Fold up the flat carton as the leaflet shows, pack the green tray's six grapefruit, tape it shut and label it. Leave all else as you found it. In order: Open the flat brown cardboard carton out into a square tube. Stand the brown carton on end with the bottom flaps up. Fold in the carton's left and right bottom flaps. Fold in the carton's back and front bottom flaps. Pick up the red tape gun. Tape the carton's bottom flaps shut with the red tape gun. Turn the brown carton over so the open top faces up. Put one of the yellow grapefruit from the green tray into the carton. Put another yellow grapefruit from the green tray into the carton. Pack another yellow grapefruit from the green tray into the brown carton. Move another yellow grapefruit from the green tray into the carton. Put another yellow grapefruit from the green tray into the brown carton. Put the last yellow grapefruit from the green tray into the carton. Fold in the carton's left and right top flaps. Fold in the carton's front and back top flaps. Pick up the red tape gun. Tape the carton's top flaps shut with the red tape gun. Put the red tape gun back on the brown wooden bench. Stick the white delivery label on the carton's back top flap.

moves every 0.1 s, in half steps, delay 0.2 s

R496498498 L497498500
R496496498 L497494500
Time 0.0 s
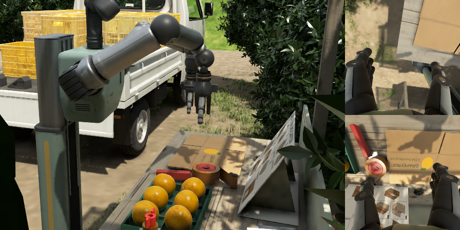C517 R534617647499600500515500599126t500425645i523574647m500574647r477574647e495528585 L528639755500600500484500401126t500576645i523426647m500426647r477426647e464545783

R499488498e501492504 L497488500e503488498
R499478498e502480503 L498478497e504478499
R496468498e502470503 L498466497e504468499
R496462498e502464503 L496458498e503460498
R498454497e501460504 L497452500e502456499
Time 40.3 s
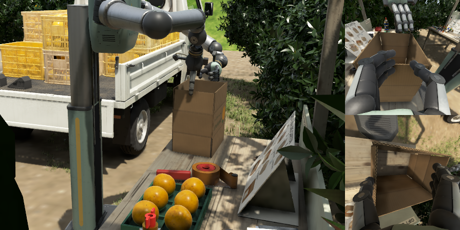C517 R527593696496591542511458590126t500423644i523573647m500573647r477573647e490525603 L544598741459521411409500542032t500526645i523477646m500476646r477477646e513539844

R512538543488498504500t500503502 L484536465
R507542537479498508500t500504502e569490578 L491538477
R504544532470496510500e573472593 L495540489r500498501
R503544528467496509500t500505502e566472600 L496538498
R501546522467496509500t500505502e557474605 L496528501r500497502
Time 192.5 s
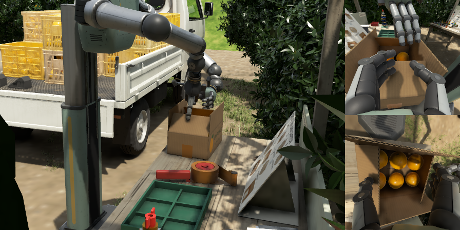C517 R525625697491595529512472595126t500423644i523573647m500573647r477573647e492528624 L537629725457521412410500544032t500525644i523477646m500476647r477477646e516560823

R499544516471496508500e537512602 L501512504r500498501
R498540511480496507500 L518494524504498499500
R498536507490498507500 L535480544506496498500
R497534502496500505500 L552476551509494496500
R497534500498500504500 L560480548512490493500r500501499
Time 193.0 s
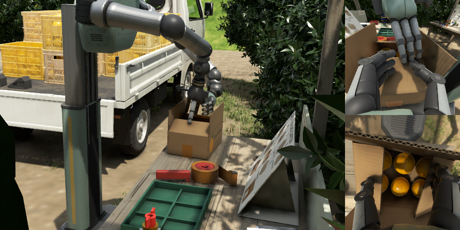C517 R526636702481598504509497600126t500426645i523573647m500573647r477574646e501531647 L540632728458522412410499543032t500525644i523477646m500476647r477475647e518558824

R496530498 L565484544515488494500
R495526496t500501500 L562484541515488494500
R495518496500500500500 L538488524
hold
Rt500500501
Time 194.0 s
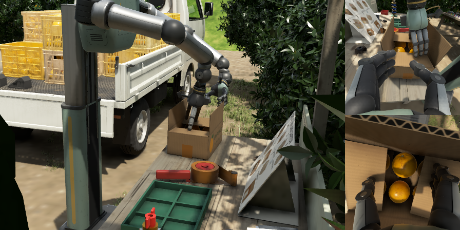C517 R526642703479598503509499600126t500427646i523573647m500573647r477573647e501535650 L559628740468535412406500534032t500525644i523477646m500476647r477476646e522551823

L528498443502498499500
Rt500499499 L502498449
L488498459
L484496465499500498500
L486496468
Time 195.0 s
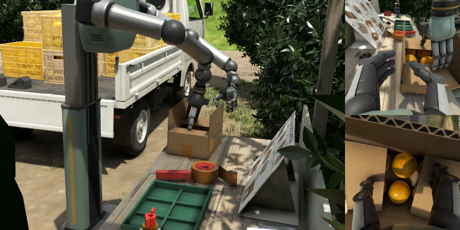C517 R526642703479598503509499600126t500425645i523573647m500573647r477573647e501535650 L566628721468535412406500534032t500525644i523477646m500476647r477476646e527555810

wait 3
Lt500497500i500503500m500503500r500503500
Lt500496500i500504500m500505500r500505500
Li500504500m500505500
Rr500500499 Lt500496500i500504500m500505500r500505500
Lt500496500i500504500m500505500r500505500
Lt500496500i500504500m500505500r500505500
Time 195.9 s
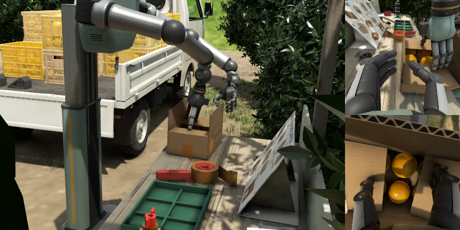C517 R526642703479598503509499600126t500425645i523573647m500573647r477573647e501535650 L566628721468535412406501534024t500522644i523480646m500481647r477481646e526555810

Lt500496500i500504500m500505500r500505500
Rr500500501 Lt500496500i500504500m500505500r500505500
Lt500496500i500504500m500505500r500505500
Lt500496500i500504500
Lt500496500i500504500
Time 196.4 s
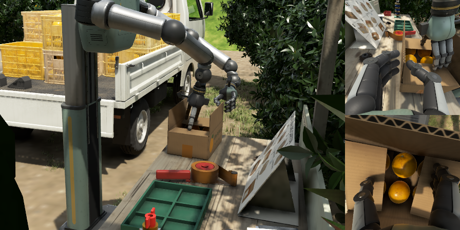C517 R526642703479598503509499600126t500425645i523573647m500573647r477573646e501535650 L566628721468535412406501534011t500517644i523486646m500488647r477488647e526555810

Lt500498500i500500501
Lt500498499i500501499m500502499r500502499
Lt500500501i500501500m500501500r500500501
Lt500499500r500501500
Lt500496498i500503499m500502499r500502499
Lt500491496i500505498m500504498r500505498
Rt500500501 Lt500492497m500504499
Lt500495498i500502499r500503499
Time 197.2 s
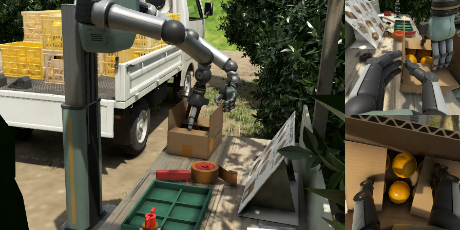C517 R526642703479598503509499600126t500425645i523573647m500573647r477573647e501535650 L566628721468535412406501534002t500512644i523491646m500492646r477492646e526555810

Li500502500
Rt500501500 Lt500496499
hold
Rt500501499 Lt500497499
Rr500499500 Li500501500m500502499r500502500
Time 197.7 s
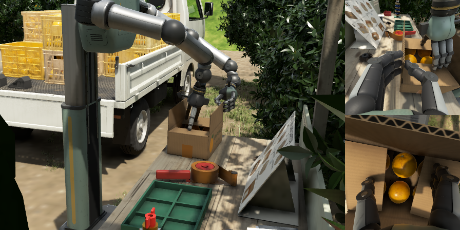C517 R526642703479598503509499600126t500425645i523573647m500573647r477573647e501535650 L566628721468535412406501534000t500511644i523492646m500493646r477493646e526555810

Lt500498500r500501500
Lt500499500m500501500
Li500500499
L488500501496500488500t500500499i500499500r500500499
Rt500502501 L475504506488500464500m500500499r500499500
Rr500498501 L463506510482500449500t500501500
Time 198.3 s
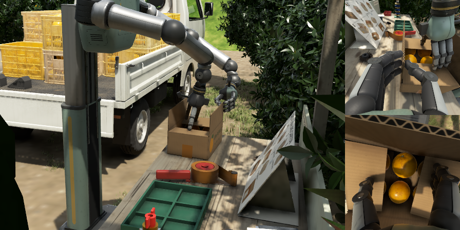C517 R526643703479598503509499600126t500425644i523573647m500573647r477574646e501535650 L566628721470535411406504534001t500511644i523491646m500492647r477493646e526555812

L459510512481500444500t500499500i500501500m500501500r500501500e456512565
L461514511483500446500t500496499i500504499m500504499r500503499
Rt500502502 L463516510482500449500t500495498i500506498m500506498r500504499
L464520509483500453500t500501501i500503499m500501499r500499500
Rt500503502 L468522506485502456500i500504499
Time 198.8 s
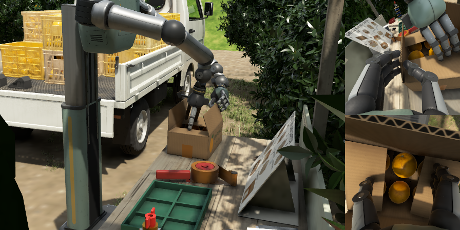C517 R526642703479598503509499600126t500425644i523573647m500573647r477573646e501535650 L558630724486530406421554529001t500509643i523487647m500490647r477492646e514558828

L472522506486502461500t500503502r500498500
L476520505488500467500i500506498
R495474496t500502500r500498501 L480518503492500471500i500507498m500503499
R495422496e507442485 L484516502492500476500i500508498m500504499
R496386495t500502500e507408482 L486516501493500480500i500509497r500501500
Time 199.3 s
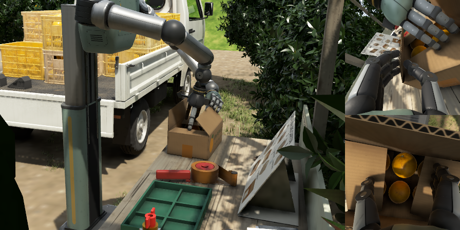C517 R526640703479598503509499600126t500426646i523573647m500573647r477573647e501534649 L553634726494521402444581520006t500511645i523486648m500488647r477490647e508563831

R496374495t500499499r500501500e504392485 L486514501494500482500i500509497m500504499
R479390505495504496500e499406488 L487514499497500485500i500509497m500504499
R448422521489510488500e496428505 L490510500497500490500i500509497
R418456537483516480500t500499500e501444524 L493506500498500494500i500509497m500504499
R395482550478522474500t500499500e507450567
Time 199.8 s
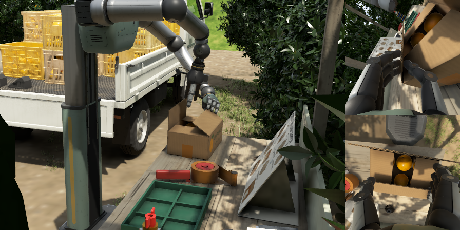C517 R521612705484599500513503599126t500426645i523573647m500573647r477573647e502509646 L551637726497515401457589515004t500512645i523489647m500490647r477491647e506566831

R390498553477524472500e510466602 Lm500503499
R397508548477524472500e506482624
R432532532483518480500e503508606 Lm500502499
R477550509
R500534497499502498500 Lm500501499
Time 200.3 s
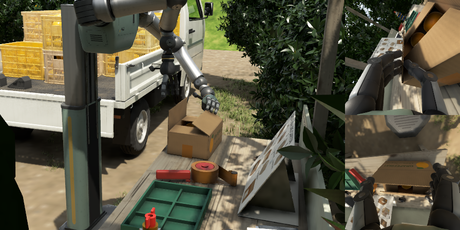C517 R497613717506598480534517593126t500425645i523573647m500573647r477573647e503502671 L551637727497515401458590515002t500512645i523491647m500492647r477491647e506566830

R501510494
Li500506497
hold
hold
hold
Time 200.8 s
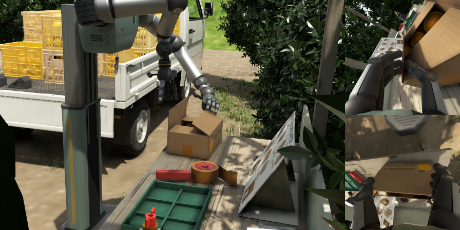C517 R497618717507598479535517592126t500425645i523573647m500573647r477573647e504505673 L551637726497515401458590515003t500512645i523491646m500491646r477491647e506566830

Li500505498m500500499
L497498500500500500500m500500499
L497498500m500501500
Lm500500501
hold
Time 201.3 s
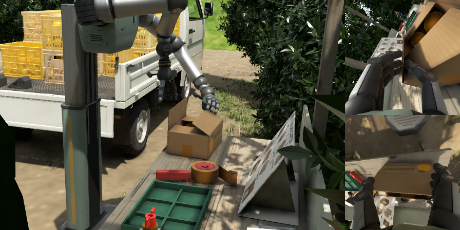C517 R497618717507598479535517592126t500425645i523573647m500573647r477573647e504505673 L551637726497515401458590514003t500512645i523491646m500491646r477491647e506566830

hold
R493486500 L493504500i500505498
R491478501499502498500 L491508501503502500500
R508510497
R529544489
R550540481 L494504499
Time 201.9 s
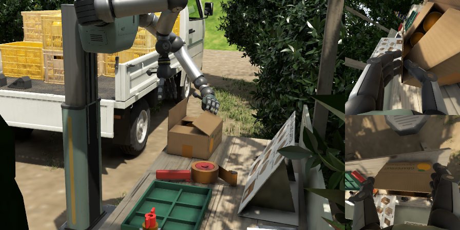C517 R497617717507597479536517592126t500425645i523573647m500573647r477573647e504505674 L551637727497516401458590515004t500512645i523490647m500490647r477491647e506566830

R564520476
R566518474
R564528476
R556542479e504546482
R544552483e503560490
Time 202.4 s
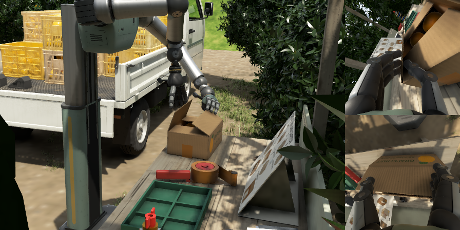C517 R513625712507598480534517592126t500425645i523573647m500573647r477573647e505510669 L551637727497516401458590515004t500512645i523490647m500490647r477491647e506566830

R528550487r500500499e502554496 Le500504497
R515540494e499548498 Li500506497m500501499
R506520495e499532498
R499508496e500516503 Li500506497
R498502497498502501500e500504507
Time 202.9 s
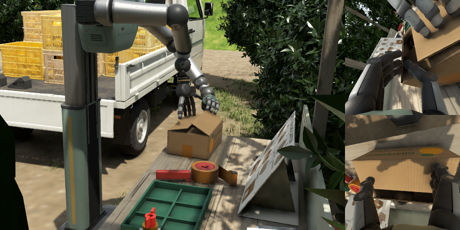C517 R520635709507598480535516592126t500425645i523573647m500573647r477574646e505522665 L551637727497516401458589515004t500512645i523490646m500490647r477490647e506566830

Re500504507 Li500506498
Rr500498501
Rr500498502
Rt500502500i500498500m500498500r500495501 Lt500501500i500504498m500499500r500498500
Rt500506500i500495500m500495500r500492501 L498500501502500503500t500505500i500500499m500495500r500495500
Rt500508500i500492500m500492500r500489501 L500498503503500508500t500508500i500495499m500491500r500491500
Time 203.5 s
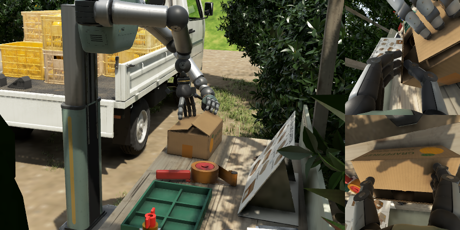C517 R520636709507598480535516592126t500426645i523573647m500573647r477574646e505522665 L551637727497516401458589516004t500512645i523490646m500490646r477490647e506566831

Rt500510500i500490500m500490500r500486501 L501496504503502508500t500510500i500492499m500490500r500490500
Rt500510500i500490500m500489500r500485501 L503494508503502508500i500494498m500493500
Rt500508500i500490500m500489500r500485501 L508494524503500508500i500497498
Rt500506500i500489500m500489500r500485501 L515494544i500500498
Rt500505500i500489500m500489500r500485501 L519496553502500503500
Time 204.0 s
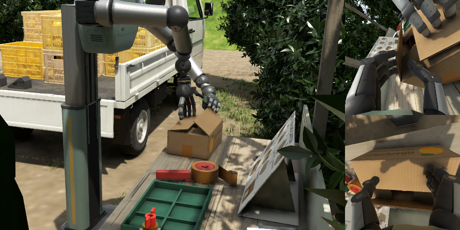C517 R520636709507598480535516592101t500439645i523558647m500558647r477562645e505522665 L552637729495518402452586518025t500522645i523477646m500479646r477479647e507564832

R493496498t500506499i500489500m500489500r500485501 L517494550i500503499
R481460501t500507499i500489500m500489500r500485501 L513478535501500502500
R468422506t500508500i500489500m500488500r500486501 L507460520i500501501
R460404510t500509500i500488500m500488500r500487501e498426507 L502452513
R461406511t500509500i500488500m500488500r500488500e493402520 L499450513
